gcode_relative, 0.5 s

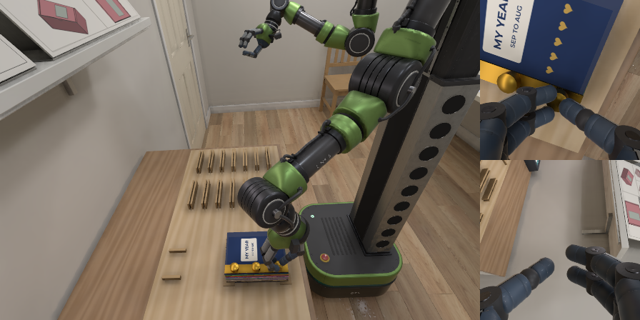R 500 -195 1215, 70 68 -21, 15 15 98, 11, tips 0 -14 145, 12 14 147, -12 14 147. L 447 487 883, 13 2 -99, -97 -20 -13, 3, tips 0 8 143, 12 -12 146, -12 -12 146. Base. Camera 505 800 1452, 4 -79 -62, -100 0 -7

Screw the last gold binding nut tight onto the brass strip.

T1 G91 G1 X-0.1 Y0.3 Z0.1
T2 G91 G1 X1.2 Y2.8 Z-0.2 A0.1 B0.1 C-54.4 S0.0
